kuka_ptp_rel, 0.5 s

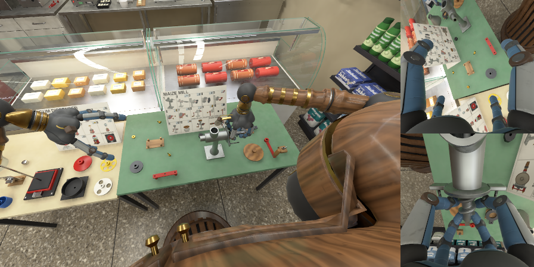R joints 78 80 -109 125 72 -84 105, 492 -387 191, -5 -4 -100, 57 -82 0, 37, tips 0 -37 177, 33 3 177, 4 20 176, -22 -3 176. L joints 71 52 -68 125 -90 96 -130, 560 217 389, 10 -62 -78, -100 -7 -7, 195, tips 0 110 179, 110 0 179, 0 -110 179, -110 0 179. Torso joints 467. Base. Camera 104 -25 900, 53 -19 -83, -34 -94 0

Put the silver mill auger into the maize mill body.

R: PTP_REL {A1 -1.16, A2 -0.45, A3 0.23, A4 0.14, A5 -0.17, A6 -0.48, A7 1.29}
R: GRIP(22.2)
